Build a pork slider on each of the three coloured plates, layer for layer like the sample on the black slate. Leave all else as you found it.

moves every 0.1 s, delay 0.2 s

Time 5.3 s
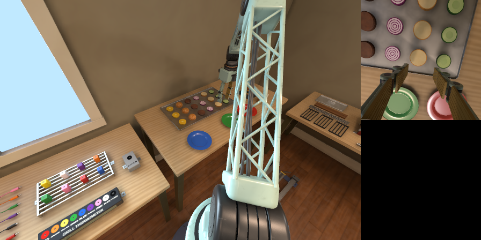C544 R578673488501600499583500556071e558514400

hold
hold
hold
hold
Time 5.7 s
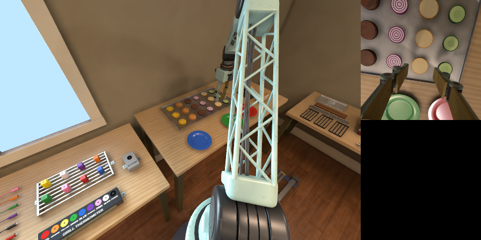C544 R575674490501600499582500557071e557515401

R498508499
R496516499
R496522500
R498522501
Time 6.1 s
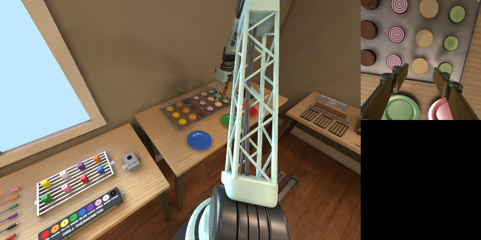C544 R575677490500600500582500557071e557516402

R500522500
R500522500500500500484
R500514500
R500507500
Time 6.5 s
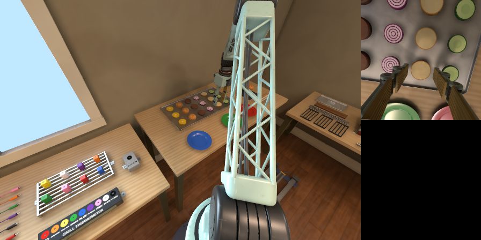C544 R574686490500600499582500557071e557521405

hold
hold
hold
hold
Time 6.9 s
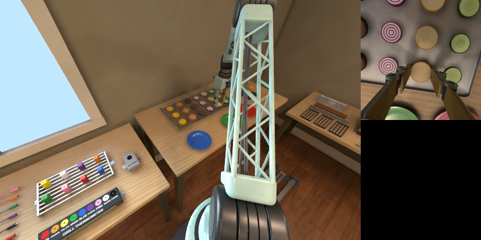C544 R574688490500600500582500557055e557522406

hold
R501491500
R504482499
R519475495
R535477491
R549485488
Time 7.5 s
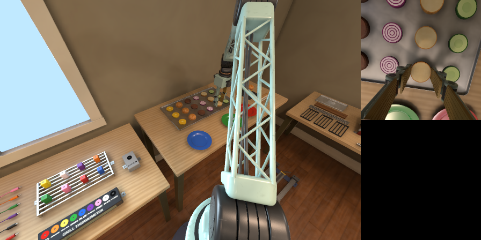C544 R575683490500600500582500557055e558519403

R553495486
R556501486
R555500486500500500500
R550499487
